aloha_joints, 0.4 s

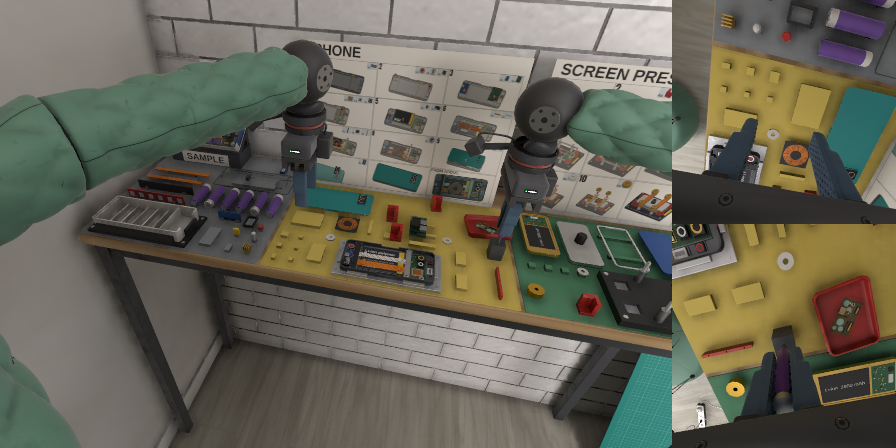R joints 103 8 -92 81 102 -92 -18, 785 195 73, 0 0 -100, 100 2 0, 13. L joints -45 117 49 95 108 -89 -64, 757 549 98, 0 0 -100, 100 3 0, 51. Torso joints 442. Camera 190 362 488, 77 17 -62, 24 -97 3
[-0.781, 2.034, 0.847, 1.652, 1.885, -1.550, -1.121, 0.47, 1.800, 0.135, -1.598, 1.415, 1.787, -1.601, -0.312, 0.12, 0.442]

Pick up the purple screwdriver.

[-0.782, 2.034, 0.847, 1.652, 1.884, -1.550, -1.122, 0.47, 1.819, 0.116, -1.574, 1.399, 1.804, -1.631, -0.489, 0.00, 0.443]
